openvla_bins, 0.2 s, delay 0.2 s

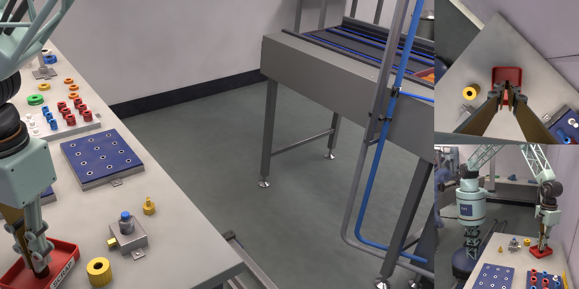R -326 202 704, -1 84 54, -92 -21 32, 7. Camera 601, 1 -84 -54

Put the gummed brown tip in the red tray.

128 128 128 128 128 128 40
